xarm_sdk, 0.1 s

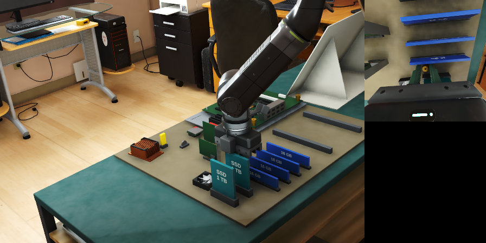R 460 217 31, 0 0 -100, -100 1 0, 22. Base. Camera -230 970 670, 69 -58 -43, -68 -73 -10
arm.set_servo_cartesian([460.1, 216.6, 31.2, -179.9, -0.1, -90.6])
arm.set_gripper_position(170)
base.move(0.0, 0.0, 0.0)

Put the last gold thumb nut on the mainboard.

arm.set_servo_cartesian([460.0, 217.2, 28.2, -179.8, 0.0, -90.6])
base.move(0.0, 0.1, 0.0)
